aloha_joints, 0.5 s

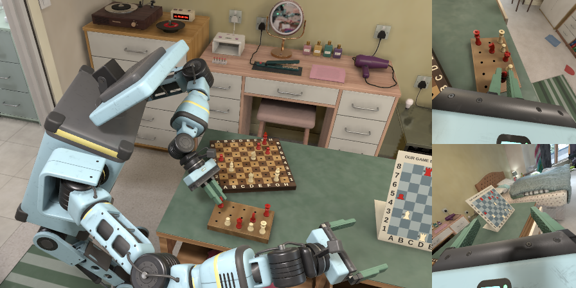R joints 100 46 -37 54 -81 38 -32, 787 -454 1168, 93 35 -8, 34 -93 -15, 110. L joints 140 1 -106 111 -132 57 94, 462 -165 1014, 61 -51 -61, -63 -78 1, 13. Torso joints 397. Base. Camera 431 -981 1848, 1 80 -60, 100 0 2
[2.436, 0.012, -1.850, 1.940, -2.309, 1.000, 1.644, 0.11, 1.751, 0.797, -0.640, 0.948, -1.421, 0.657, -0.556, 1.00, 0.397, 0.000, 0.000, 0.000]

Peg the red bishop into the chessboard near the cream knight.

[2.489, 0.318, -1.907, 2.110, -2.308, 0.980, 1.605, 0.00, 1.752, 0.797, -0.641, 0.948, -1.422, 0.657, -0.554, 1.00, 0.397, 0.000, 0.000, 0.000]
